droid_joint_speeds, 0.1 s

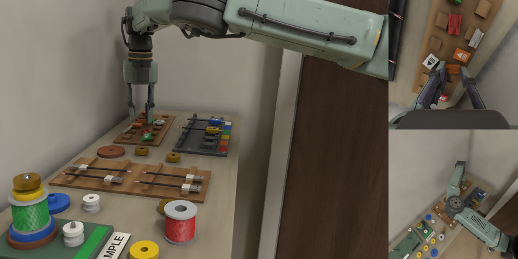R joints -21 103 101 77 75 83 2, 806 -176 31, 0 0 -100, 83 56 0, 29. Torso joints 618. Base. Camera 420 617 276, 27 -91 -30, -96 -29 4

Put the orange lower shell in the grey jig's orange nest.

[0.04, 0.07, -0.04, -0.03, -0.06, 0.07, -0.10, 0.80, 0.000, 0.000, 0.000, 0.00]
